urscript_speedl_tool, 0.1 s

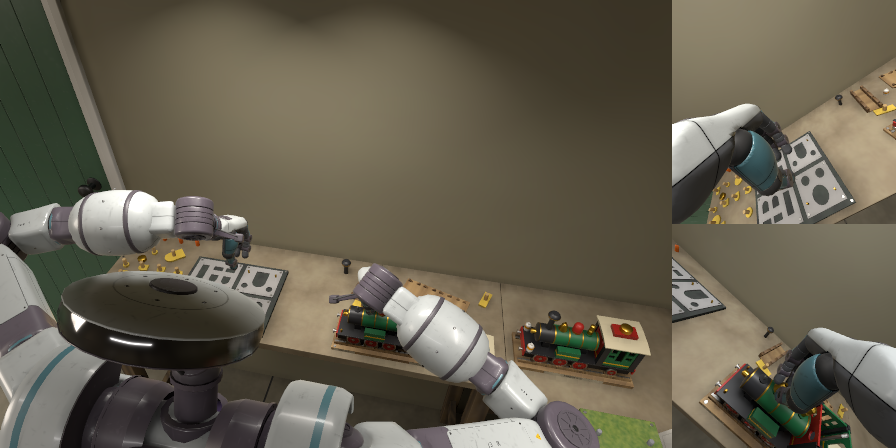R 98 959 808, 9 99 8, 3 -8 100, 5, tips 21 44 153, 34 68 155, 10 70 155. L -256 859 884, 0 100 0, -22 0 -98, 26, tips 21 -34 153, 34 -81 155, 9 -81 154. Base. Camera 1115, 0 64 77, 100 -1 0

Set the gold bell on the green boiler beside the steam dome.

speedl(in_tool([0.003, 0.000, 0.012, 0.00, 0.00, 0.00]), a=5) # right
rq_move(255) # right
set_thumb([0.000, 0.000, 0.000]) # right
set_index([0.000, 0.000, 0.000]) # right
set_middle([0.000, 0.000, 0.000]) # right
speedl(in_tool([0.000, 0.000, 0.000, 0.00, 0.00, 0.00]), a=5) # left
rq_move(199) # left
set_thumb([0.000, 0.000, 0.000]) # left
set_index([0.000, 0.000, 0.000]) # left
set_middle([0.000, 0.000, 0.000]) # left
set_base([0.000, 0.000, 0.00])
